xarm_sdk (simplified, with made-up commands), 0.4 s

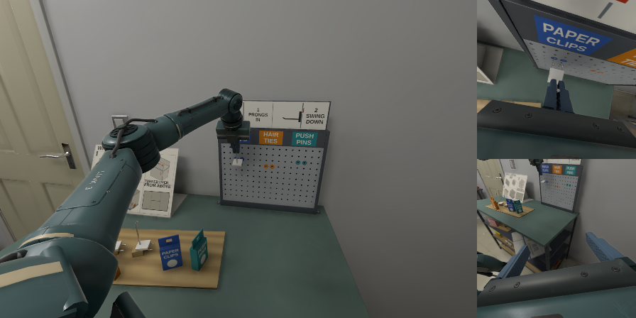R 388 -293 250, 44 85 -28, 89 -38 26, 110. L 630 505 305, 42 24 -87, 51 -86 1, 3. Base. Head 39 21. Camera 101 59 530, 72 59 -36, 64 -77 0
right.set_servo_cartesian([387.9, -292.6, 250.2, 137.1, -67.3, 107.6])
right.set_gripper_position(850)
left.set_servo_cartesian([629.7, 504.7, 304.8, 179.3, -29.0, 31.0])
left.set_gripper_position(25)
base.move(0.0, 0.0, 0.0)
head.move(39.4, 20.9)

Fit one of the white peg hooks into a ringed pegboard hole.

right.set_servo_cartesian([388.0, -292.7, 250.2, 137.1, -67.3, 107.6])
left.set_servo_cartesian([636.7, 510.2, 303.7, 179.8, -29.1, 30.7])
left.set_gripper_position(0)
base.move(-0.1, 0.1, 0.0)
